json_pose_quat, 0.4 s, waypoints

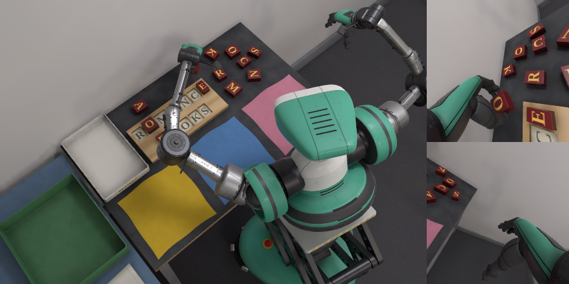R 495 -348 179, 0 0 -100, 100 0 0, 96, tips 15 -12 123, 21 106 124, 4 106 125, -13 107 122, -28 104 102. L 702 151 84, 14 17 -98, -76 65 1, 41, tips 15 -18 125, 23 -74 125, 7 -74 125, -11 -43 56, -22 -42 51. Base. Camera -265 517 1520, 40 -18 -90, -47 -88 -4
{"right": {"position": [0.495, -0.348, 0.179], "rotation": [0.000, -0.707, -0.707, 0.000], "gripper": 0.096, "thumb": [0.015, -0.012, 0.123], "index": [0.021, 0.106, 0.124], "middle": [0.004, 0.106, 0.125], "ring": [-0.013, 0.107, 0.122], "little": [-0.028, 0.104, 0.102]}, "left": {"position": [0.702, 0.151, 0.084], "rotation": [0.098, -0.413, 0.904, 0.049], "gripper": 0.041, "thumb": [0.015, -0.018, 0.125], "index": [0.023, -0.074, 0.125], "middle": [0.007, -0.074, 0.125], "ring": [-0.011, -0.043, 0.056], "little": [-0.022, -0.042, 0.051]}, "base": [0.000, 0.000, 0.000]}

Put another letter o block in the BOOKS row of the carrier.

{"right": {"position": [0.495, -0.348, 0.180]}, "left": {"position": [0.665, 0.177, 0.087], "rotation": [0.087, -0.599, 0.793, 0.070], "gripper": 0.026, "thumb": [0.016, -0.036, 0.121], "index": [0.022, -0.064, 0.123], "middle": [0.006, -0.065, 0.123], "ring": [-0.011, -0.044, 0.055], "little": [-0.021, -0.041, 0.052]}}
